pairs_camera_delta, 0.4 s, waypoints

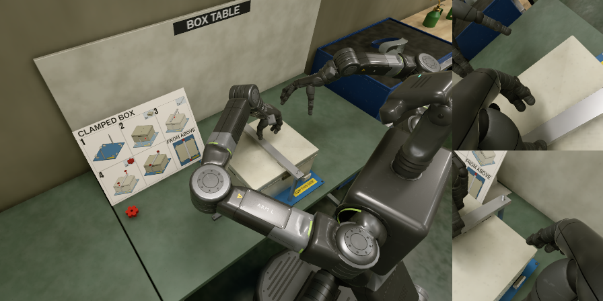R 259 -164 1077, -20 84 51, -83 -42 37, 96, tips 15 -10 124, 21 99 126, 4 104 125, -12 104 122, -28 103 103. L 145 -61 1014, -1 67 75, -81 43 -39, 46, tips 15 -16 125, 24 -78 126, 6 -77 125, -10 -40 66, -22 -39 60. Base. Camera 943, 1 -66 -75

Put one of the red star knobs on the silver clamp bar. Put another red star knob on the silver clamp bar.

R: position x=+0 y=+0 z=+0 grip=-24 thumb thumb_x=+0 thumb_y=-2 thumb_z=-1 index index_x=-5 index_y=+6 index_z=-2 middle middle_x=+1 middle_y=-60 middle_z=-49 ring ring_x=+3 ring_y=-65 ring_z=-48 little little_x=+8 little_y=-67 little_z=-27 | L: position x=+0 y=+0 z=+0 grip=+1 thumb thumb_x=+0 thumb_y=+1 thumb_z=+0 index index_x=+0 index_y=+0 index_z=+0 middle middle_x=+0 middle_y=+0 middle_z=+0 ring ring_x=+0 ring_y=+0 ring_z=+0 little little_x=+0 little_y=+0 little_z=+0 | base forward=+0 left=+0 turn_left=+0.0
